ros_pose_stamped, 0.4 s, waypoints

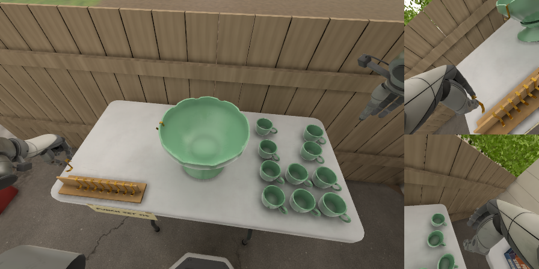R 583 -433 348, 2 1 -100, 63 -78 0, 34, tips 14 25 134, 25 76 136, 6 76 136, -11 77 131. L 416 529 166, 1 1 -100, -99 13 -1, 0, tips 16 -38 134, 17 -61 135, 7 -47 69, -11 -45 61. Base. Head 7 50. Camera 129 10 727, 63 8 -77, 12 -99 0
right_pose: {position: {x: 0.5830, y: -0.4327, z: 0.3479}, orientation: {x: -0.942, y: -0.335, z: -0.011, w: 0.004}}
right_gripper: {position: 0.0344}
right_thumb: {thumb_x: 0.0144, thumb_y: 0.0253, thumb_z: 0.1340}
right_index: {index_x: 0.0252, index_y: 0.0756, index_z: 0.1355}
right_middle: {middle_x: 0.0065, middle_y: 0.0762, middle_z: 0.1356}
right_ring: {ring_x: -0.0114, ring_y: 0.0765, ring_z: 0.1315}
left_pose: {position: {x: 0.4162, y: 0.5293, z: 0.1659}, orientation: {x: -0.658, y: 0.753, z: 0.002, w: 0.008}}
left_gripper: {position: 0.0004}
left_thumb: {thumb_x: 0.0165, thumb_y: -0.0376, thumb_z: 0.1337}
left_index: {index_x: 0.0173, index_y: -0.0610, index_z: 0.1352}
left_middle: {middle_x: 0.0074, middle_y: -0.0474, middle_z: 0.0692}
left_ring: {ring_x: -0.0110, ring_y: -0.0455, ring_z: 0.0608}
base: {forward: 0.0000, left: 0.0000, turn_left: 0.000}
head: {pan: 0.119, tilt: 0.878}

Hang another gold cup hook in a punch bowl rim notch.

right_pose: {position: {x: 0.5833, y: -0.4328, z: 0.3478}, orientation: {x: -0.942, y: -0.336, z: -0.004, w: 0.000}}
right_gripper: {position: 0.0352}
right_thumb: {thumb_x: 0.0146, thumb_y: 0.0247, thumb_z: 0.1341}
right_middle: {middle_x: 0.0062, middle_y: 0.0758, middle_z: 0.1358}
right_ring: {ring_x: -0.0114, ring_y: 0.0772, ring_z: 0.1314}
left_pose: {position: {x: 0.4848, y: 0.4608, z: 0.2032}, orientation: {x: -0.503, y: 0.864, z: 0.016, w: 0.005}}
left_gripper: {position: 0.0000}
left_thumb: {thumb_x: 0.0172, thumb_y: -0.0476, thumb_z: 0.1303}
left_index: {index_x: 0.0191, index_y: -0.0499, index_z: 0.1311}
left_middle: {middle_x: 0.0074, middle_y: -0.0483, middle_z: 0.0681}
left_ring: {ring_x: -0.0110, ring_y: -0.0452, ring_z: 0.0611}
base: {forward: -0.0001, left: -0.0005, turn_left: 0.000}
